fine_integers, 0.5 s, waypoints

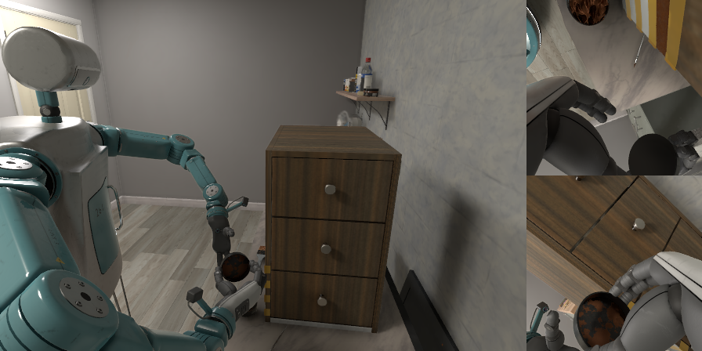R 437 -179 248, -2 100 5, 100 2 -4, 64, tips 15 8 124, 21 87 125, 4 87 125. L 437 -91 237, 3 -99 12, 15 13 98, 93, tips 15 7 124, 21 -101 125, 4 -101 125. Camera 333 -783 667, 26 92 -30, 96 -27 0
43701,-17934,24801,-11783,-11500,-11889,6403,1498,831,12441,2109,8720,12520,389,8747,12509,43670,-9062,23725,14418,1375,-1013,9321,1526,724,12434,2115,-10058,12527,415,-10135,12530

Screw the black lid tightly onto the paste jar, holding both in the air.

43524,-17874,24937,-11657,-11423,-11902,4914,1615,3264,12128,2028,7091,12425,424,7924,12420,43662,-9589,23773,14444,1381,-1143,9328,1517,795,12411,2120,-10063,12525,410,-10116,12531
